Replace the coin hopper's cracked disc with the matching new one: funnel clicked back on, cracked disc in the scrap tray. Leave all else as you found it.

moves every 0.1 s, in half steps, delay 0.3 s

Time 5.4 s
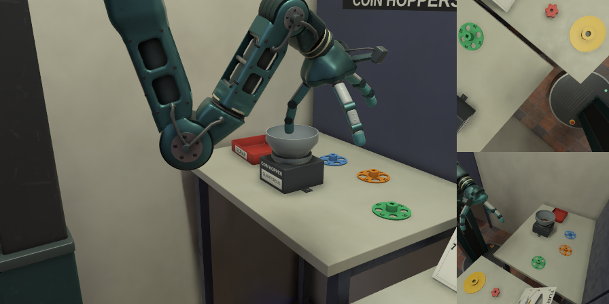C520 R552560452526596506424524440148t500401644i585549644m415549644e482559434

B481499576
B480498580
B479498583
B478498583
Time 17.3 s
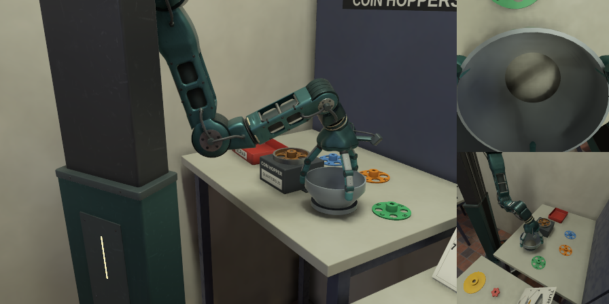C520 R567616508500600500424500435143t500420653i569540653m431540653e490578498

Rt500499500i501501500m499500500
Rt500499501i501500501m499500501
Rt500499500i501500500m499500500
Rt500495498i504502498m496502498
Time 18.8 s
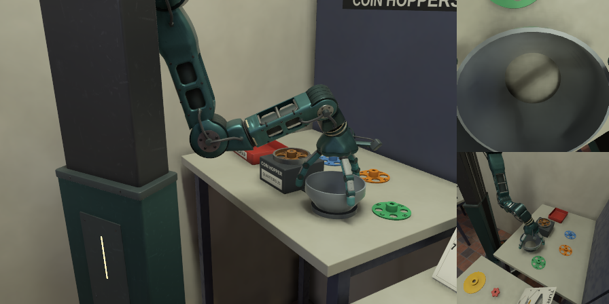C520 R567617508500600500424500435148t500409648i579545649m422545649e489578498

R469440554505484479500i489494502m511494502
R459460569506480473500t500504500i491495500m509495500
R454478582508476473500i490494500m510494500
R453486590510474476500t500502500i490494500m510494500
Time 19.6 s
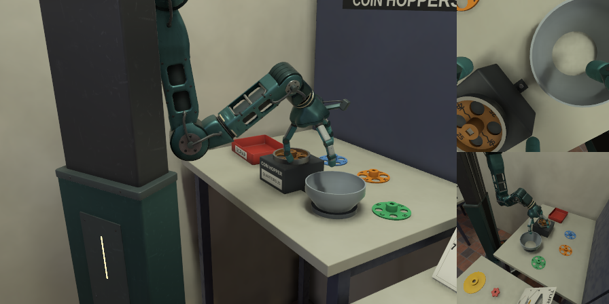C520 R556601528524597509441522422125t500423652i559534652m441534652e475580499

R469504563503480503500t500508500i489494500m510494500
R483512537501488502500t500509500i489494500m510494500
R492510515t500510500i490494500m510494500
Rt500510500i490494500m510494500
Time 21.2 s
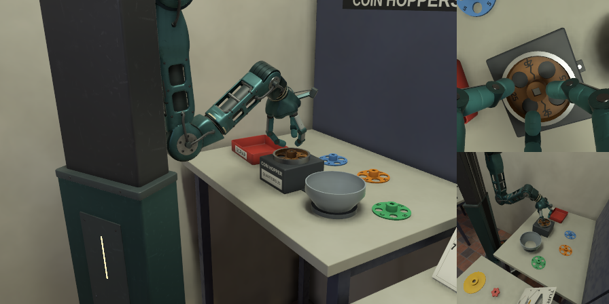C520 R544600552525595518463527411038t500469652i522513651m478513651e472580499

R500528500t500501500i501500501m500500501
R500522500t500505498i494496498m507496498
R498514500t500502499i499499499m502499499
Rt500505499i495497498m505497498
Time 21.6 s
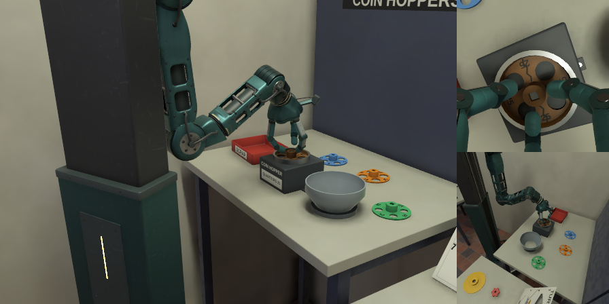C520 R545605552520597515462521410038t500472653i523513652m477513652e473580500

R500500500t500500501i502501501m498501501
Rt500501500i499499500m501499500
Rt500504499i494497498m506496498
Rt500509496i488493494m513493494
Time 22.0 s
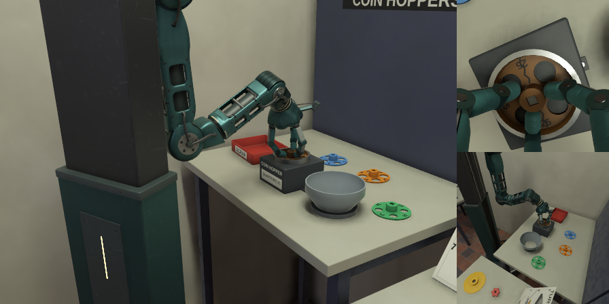C520 R544609552519597514461521410028t500476651i519511651m481511651e472580499

Rt500507497i491495496m510494496
hold
Ri491495497
Ri491495496m510494495
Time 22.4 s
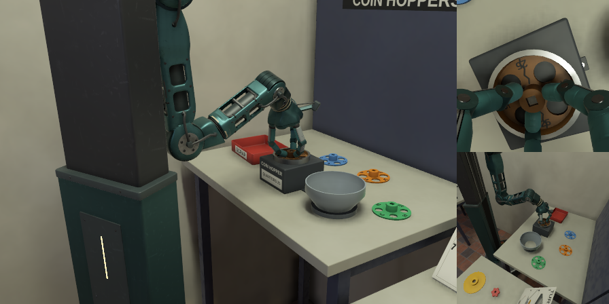C520 R545609552519597515461521410024t500479651i517510650m483510651e472580499

hold
hold
R500488500t500507497i490494495
R500474500m511494494
R502460500500498500500
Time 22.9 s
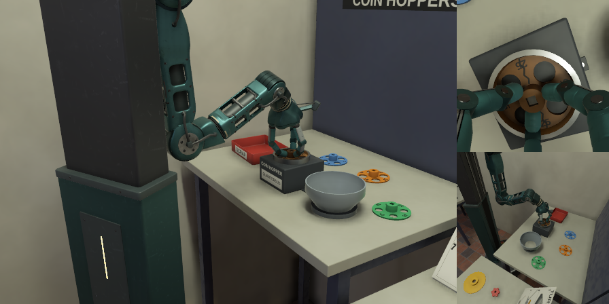C520 R545609552519597514461521410024t500479651i517510651m483510651e472580499

R499452506500496498500
R490452533503490497500
R480464561505482495500
R472488586507478496500
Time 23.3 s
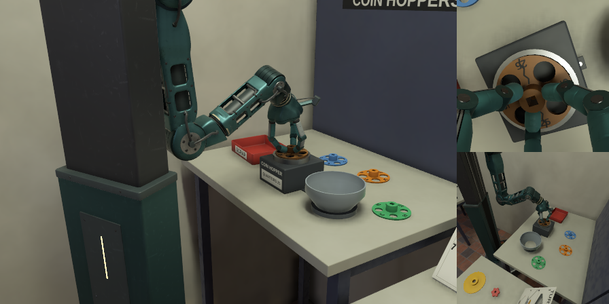C520 R545604552519597515462521410023t500479651i517510651m483510651e474580500

R467512597505478495500
R466522601505478497500
R466524603504478499500
R468526601502478500500
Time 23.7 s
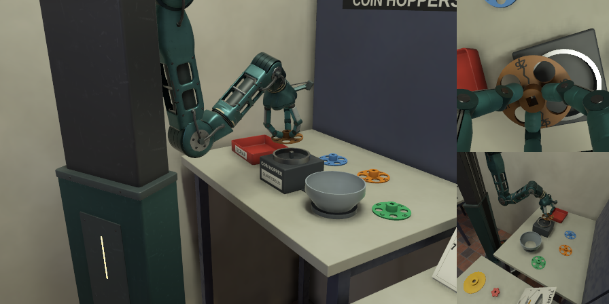C520 R541597564521596520473525407023t500479651i517510651m483510651e478580504

R468526601500478500500
R468528603496476501500
R468530601495476505500
R472534596495478505500
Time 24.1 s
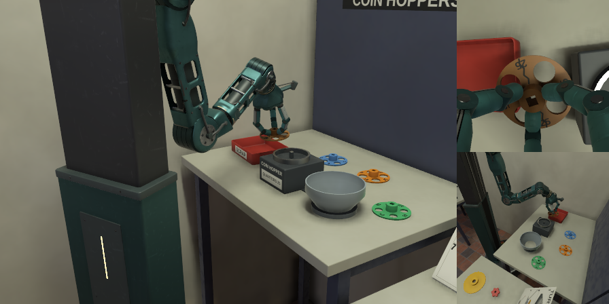C520 R534602585518595524488527404023t500479651i517510651m483510651e481579510

R475540580495480505500
R484540552
R492534525500494502500
R499520506
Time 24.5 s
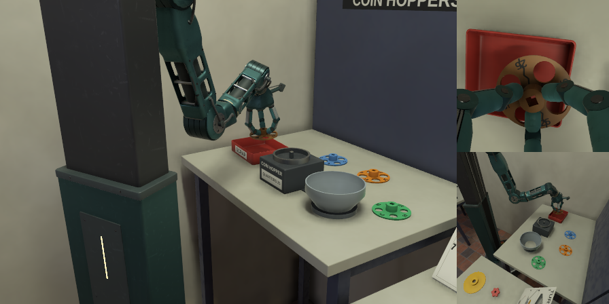C520 R527608606512597523503523403023t500479651i517510651m483510651e486575523

hold
hold
hold
R500516500498500500500
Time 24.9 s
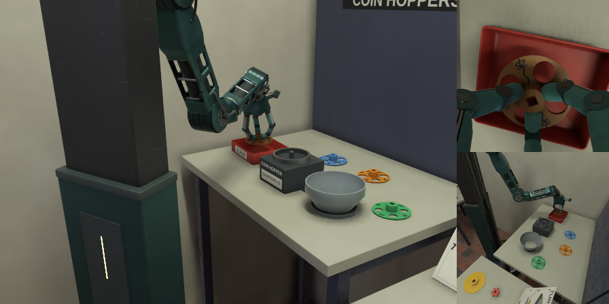C520 R525615613510597522509521403023t500479651i517510651m483510651e488573528

R500530498
R500542498496500499500
R502546499496500501500
R502540500
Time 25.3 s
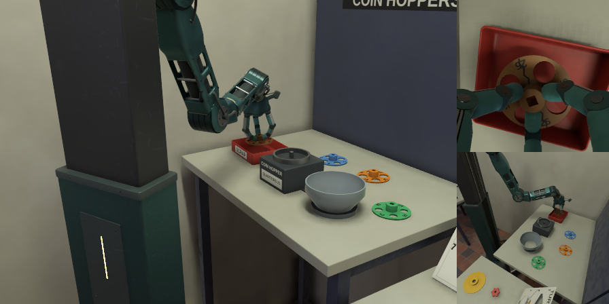C520 R525616613510597522509521403023t500479651i517510651m483510651e488573527

R502528500t500505498i492495496m508495496
Rt500502500i497498499m503498499
Rt500499500i501500500m499500500
R499502498t500499500i501501500
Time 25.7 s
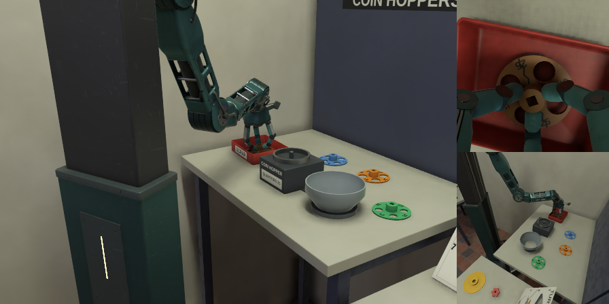C520 R525625613509598519509518402023t500479651i517510651m483510651e488573528

Rt500498500i502501500m499501500
Rm499501500
hold
Rt500501500
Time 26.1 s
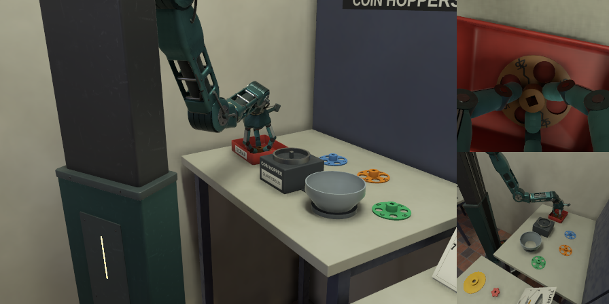C520 R526627613509598519509519402027t500477651i518511651m482510651e488573528

Rm498501500
hold
hold
R500484500
R500464500500502498500t500498500i501501500m497502501
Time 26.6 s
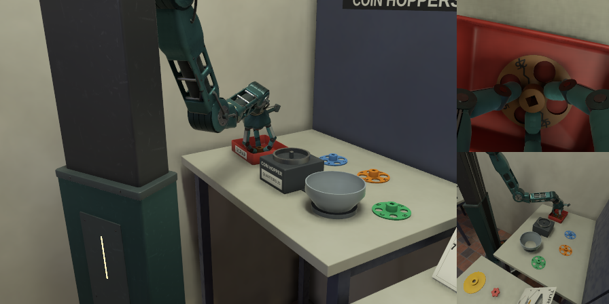C520 R525627613509598519509518402028t500477652i520511651m481511651e488573528

R502434499t500496500i503502500m496502501
R507412496500504498500t500496500i504502501m496502501
R517398490503506497500t500496501i504502501m497502501
R529400482503508497500
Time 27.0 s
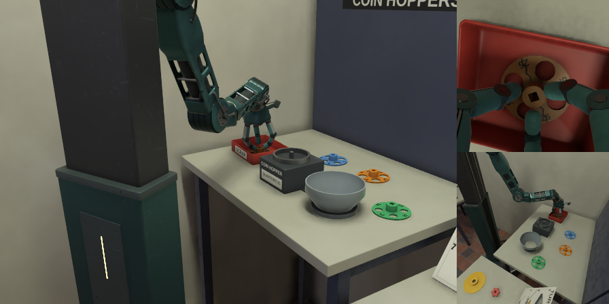C520 R525622613510598519508519402031t500476652i520512651m479512651e488573528

R551422467503512497500
R573450451503514495500i501501500m499501500
R585486442506514493500
R590512439506514493500
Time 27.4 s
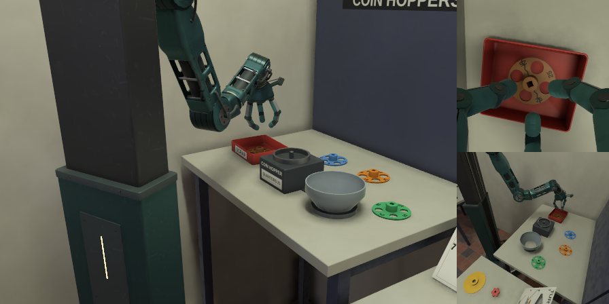C520 R530601610513597521504521402039t500471652i524514652m476514652e489572528

R590526439504514493500
R588528438503514495500
R590528439503514495500
R590528439503516495500
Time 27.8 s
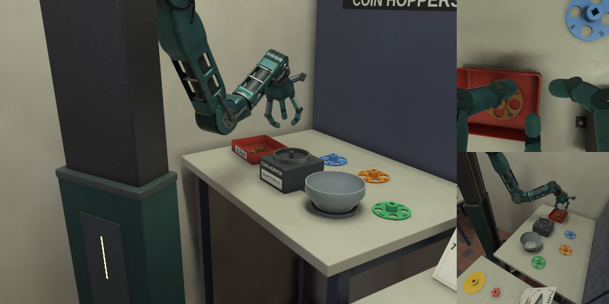C520 R548599598520595523495524403041t500471652i525514652m475514652e493573524

R590526439501516494500
R590526439501516496500
R590526439500516498500
R590528439499516498500
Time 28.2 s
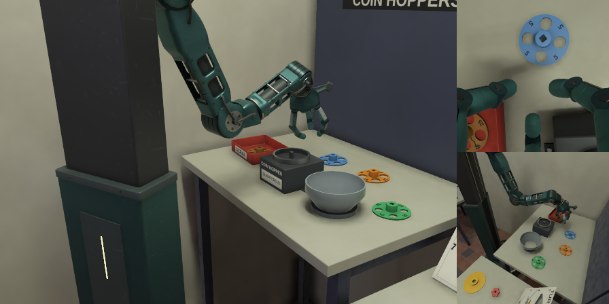C520 R567605585525594523486527405041t500471652i525514652m475515652e497573518

R590528439499516498500
R590526439498518500500
R587524442498518500500
R580522447498516500500
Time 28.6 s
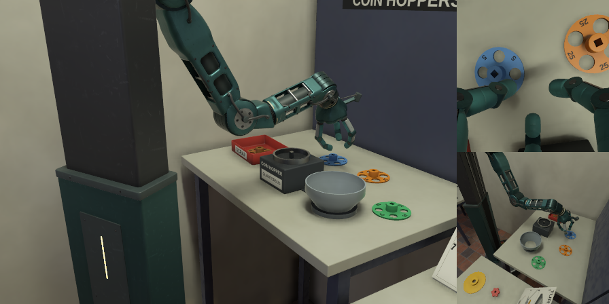C520 R586611572529594519475527407041t500471652i525514652m475515652e505571516

R561516459499510498500
R539510474499506498500
R517504488
R503502497500502500500
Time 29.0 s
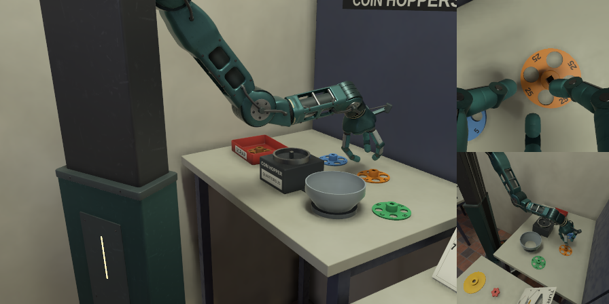C520 R604616560531594515464526410041t500471652i525514652m475515652e516565514

hold
R500500502
hold
R500502500
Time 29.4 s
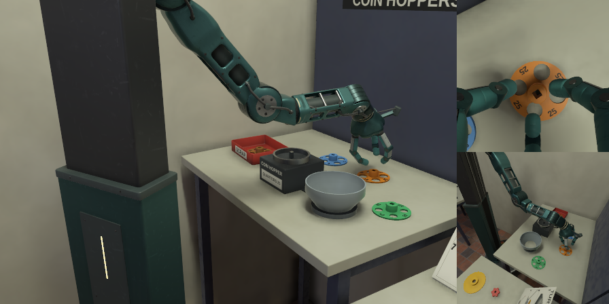C520 R607617557532594514463526411041t500471652i525514652m475515652e519563514

R500512498498498508500
R500524498498496516500
R502532499497496520500
R502538499498496518500t500503500i498499500m502499500
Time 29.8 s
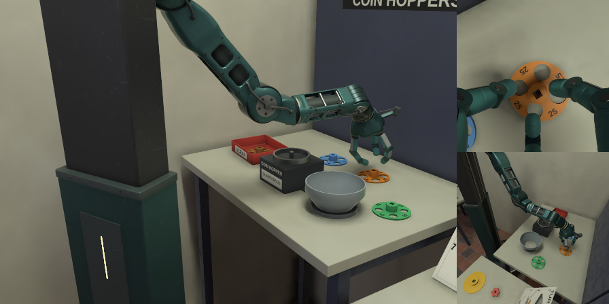C520 R607618557531594514463526411041t500471652i525514652m475515652e519563514

R502532499t500504500i496498500m504498500
R499524498499500504500t500504500
R496514499t500503499i497498499m503498499
Rt500501500i499499500m501499500
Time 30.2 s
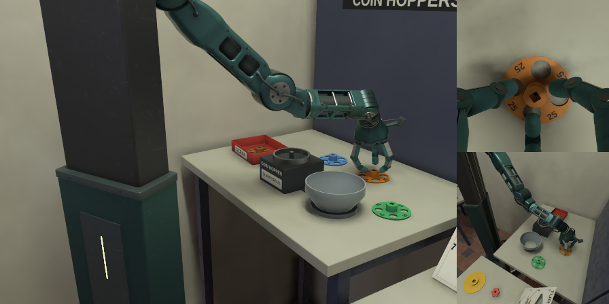C520 R607625557519597513463520409039t500473653i524514652m476514652e528555515

Rt500503499i496498499m504498499
Rt500501501i500500501m500500501
Rt500504501i497498501m503498501
Rt500504501m503498501
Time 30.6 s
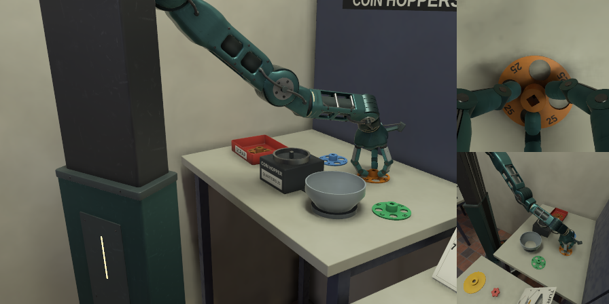C520 R607627557518598513462519409031t500476652i521512652m479512652e530553516

R500500500t500506500i496498500m504498500
Rt500503499i497498499m503498499
Rt500507497i492495496m508496496
Rt500510494i487493493m513493493
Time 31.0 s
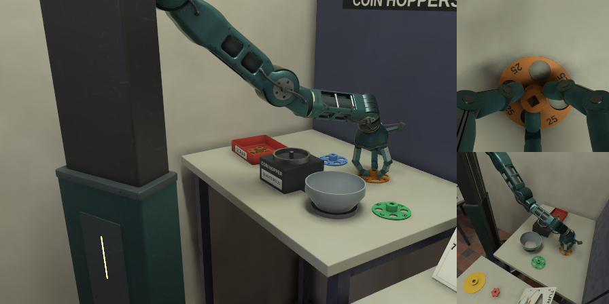C520 R607627557518597513462519409026t500480653i519511653m481511653e530553516

Rt500512494i486492492m514492492
Rt500511495
hold
hold
R500486500
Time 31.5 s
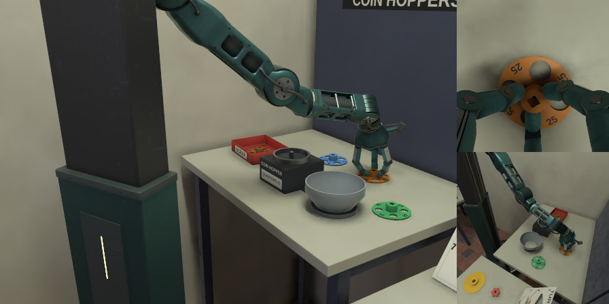C520 R607627557518598513462519409023t500481652i518510652m483510652e530553516

R498466500
R492438498502502499500
R482416498503504497500
R462410497503504495500
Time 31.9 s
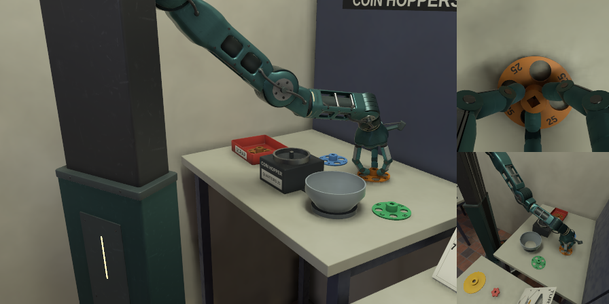C520 R607625557518597513462519409023t500481652i518510652m483510652e529553516

R441418497504506493500
R417440495504508493500
R400460495504510491500
R390476495503510495500
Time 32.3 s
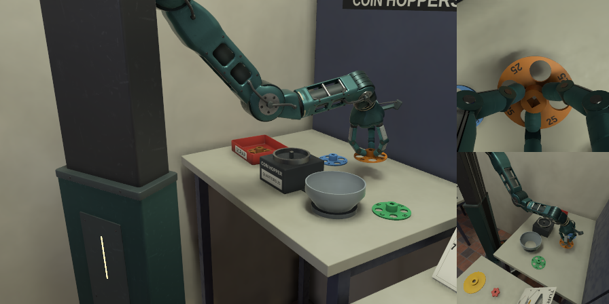C520 R602609557521597515461522411023t500481652i518510652m483510652e521561513

R389480493503510497500
R391482493500510502500
R390484495497510505500
R392486496496510509500
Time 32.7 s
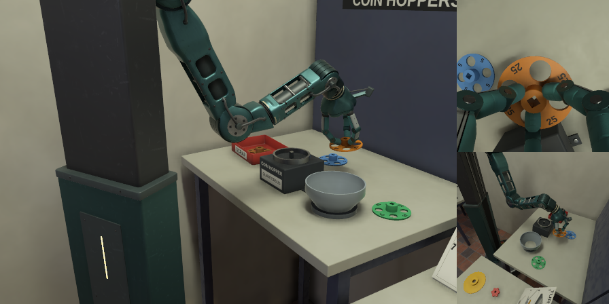C520 R581600555528595515456527415023t500481652i518510652m483510652e502573510

R392488496495510513500
R406502497495508513500
R425518497495506511500
R455528498496504507500
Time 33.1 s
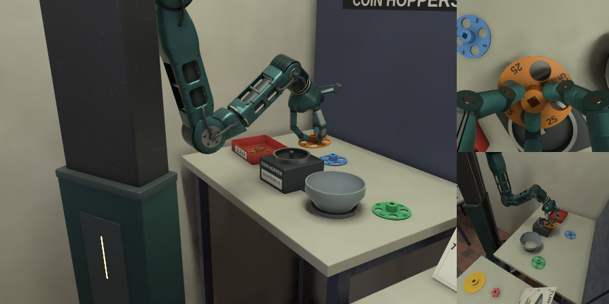C520 R555597553524596511447523418023t500481652i518510652m483510652e482579505

R482528500
R498518500
hold
R502502500
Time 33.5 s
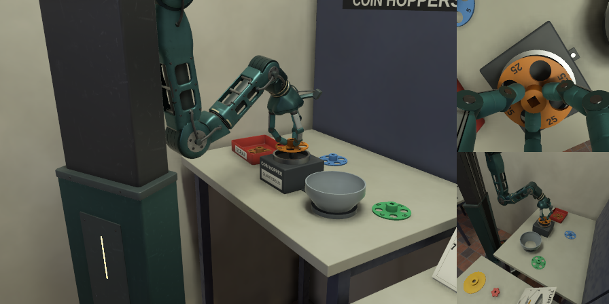C520 R545601553520598508444518419023t500481652i518510652m483510652e476580502

hold
hold
R500500500
R500504500
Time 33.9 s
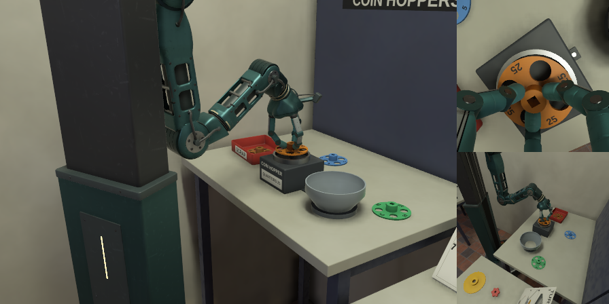C520 R545602553519598508444518419023t500481652i518510652m483510652e475580501

R500508500
R500510500
R500510500
R500510500
R500510500
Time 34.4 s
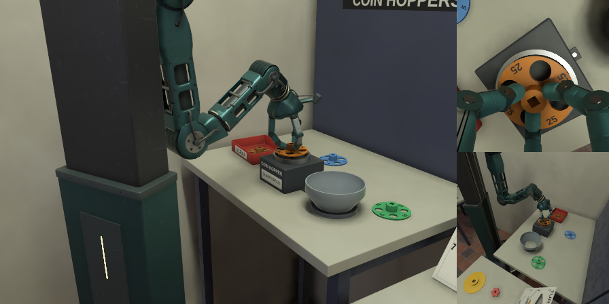C520 R545603553519598508444518419023t500481652i518510652m483510652e475580501

R500512500
R500512500
R500510500
R500510500m514493493
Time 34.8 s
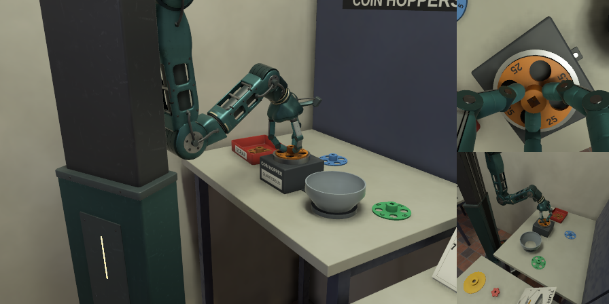C520 R545605553519598508444518419023t500481652i518510652m483510652e474580501

R500510500t500509496i489494495m511495495
R500508500t500503498i496498498m504498498
Rt500499500i501500500m499500500
Rt500499500
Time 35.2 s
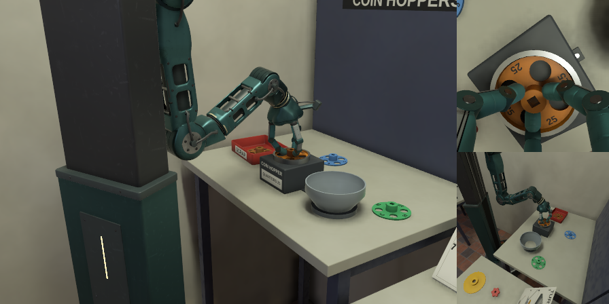C520 R545608553519598508444518419023t500481652i518510652m483510652e473580500

Rt500499500i501501500m499501500
Rt500498500i502501500m498501500
Rt500494500i504502500m495503500
Ri504502500m494503500
Ri502501500m494504501
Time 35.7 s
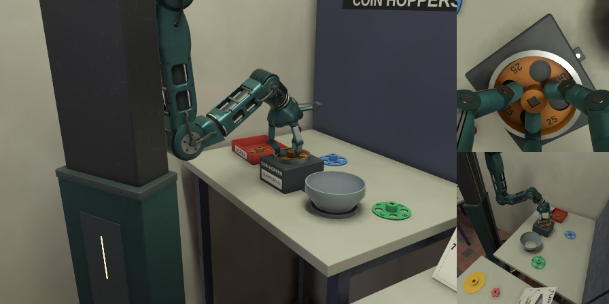C520 R545609553519598508444518419027t500479652i520511652m481511652e473580500

Rm494503501
Rm495503502
Rm500500501
Rm502499500
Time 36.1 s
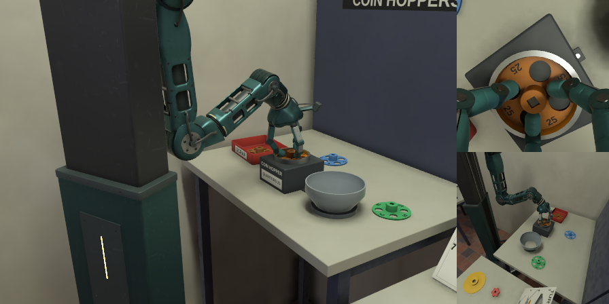C520 R545609553519598508444518419037t500473653i523513652m477514652e473580500

Rm503498500
hold
R500498500
R500488500
R500474498t500498500i502501500m498501500
R508454485500502498500t500492500i507504500m493504500
R518440467503506495500t500487500i512507500m489506500
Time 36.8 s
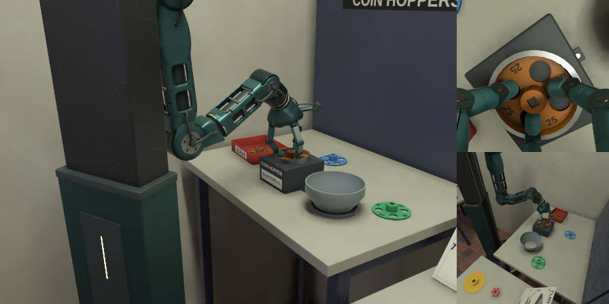C520 R545609553519598508444518419037t500473653i523513652m477513653e473580500

R530456441504510493500t500484500i514508500m486508500
R537486418506512491500t500483500i515509500m485509500
R544508408504512493500t500483500i516509500m484509500
R544516408501514496500t500483500i516509500m484509500
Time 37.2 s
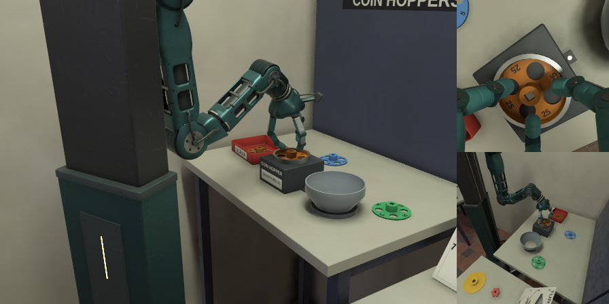C520 R546600550521597509443520421051t500465653i529517652m471517653e475580501

R546520408498514500500t500483500i516509500m484509499
R545522410497514503500t500483500i516509500m484509499
R545520414494514507500t500483500i516509500m484509500
R541518419494514509500t500483499i516509499m484509499
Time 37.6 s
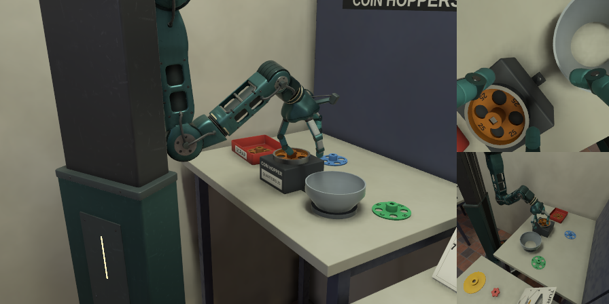C520 R555599532527596510437525427095t500443653i548528653m452528653e473580499

R532512440494510507500t500484496i515509496m485509496
R521508462495508505500t500483493i514508493m486508493
R508504481t500486492i512507492m488507492
hold
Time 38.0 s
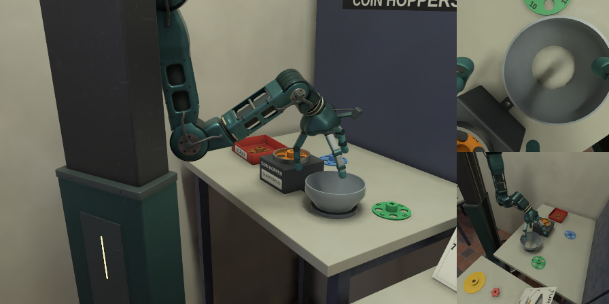C520 R564604513523597505429520433142t500420653i569540653m431540653e479580498

hold
hold
hold
R502508500500500508500
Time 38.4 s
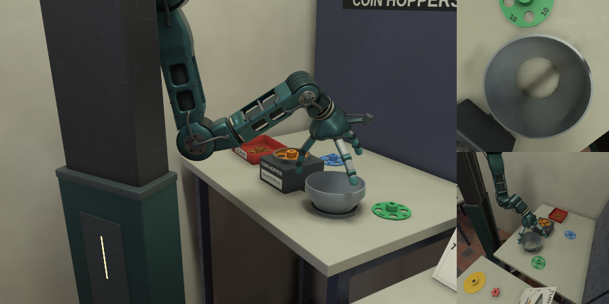C520 R567605508521598502426517435148t500402645i584548645m417548645e482579498

R502516500498500518500
R502526500496500526500
R502532500498500526500t500504503i497498503m503499502
R502534500499500520500t500510506i492495506m507496506
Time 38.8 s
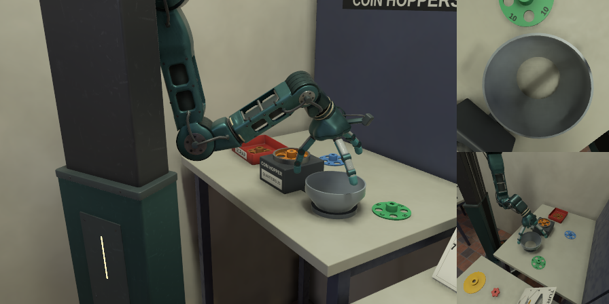C520 R567606508519598502426516435148t500401644i585549644m415549644e483579498

R502532500499500512500t500504502i495497503m504498503
R500530500t500513505i482489507m518490507
R498524500t500501501i496498502m504498502
R498514500i500500501m501500502
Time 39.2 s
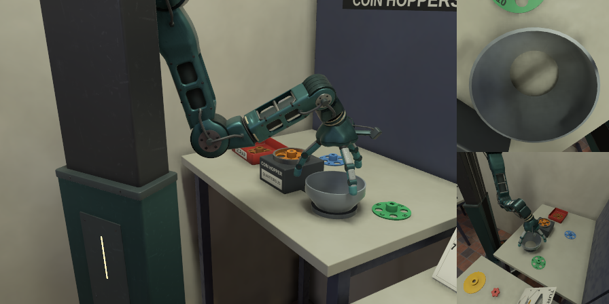C520 R567612508502600500424502435148t500406647i582548646m417548646e490578498

Rt500498500i504502500
Rt500502501
Rt500503502m503498502
Rt500507503i495497502m506496502
